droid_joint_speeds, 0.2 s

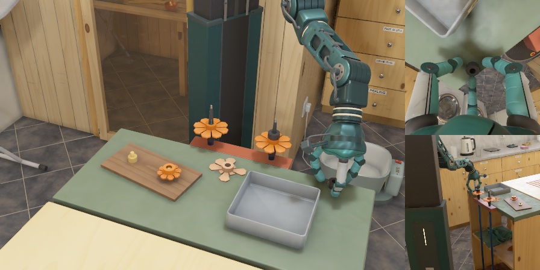R joints 22 28 54 -20 -47 -148, 544 -220 895, 0 0 -100, -70 71 0, 45, tips 0 -30 153, 27 15 152, -27 15 152. Torso joints 844. Base. Camera 1005 -944 1576, -66 50 -57, 60 80 1

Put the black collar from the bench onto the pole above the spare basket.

[0.00, 0.00, 0.00, 0.00, 0.00, 0.00, 0.76, 0.000, 0.019, 0.000, -0.015, -0.008, 0.000, 0.015, -0.007, 0.000, 0.000, 0.000, 0.000, 0.00]
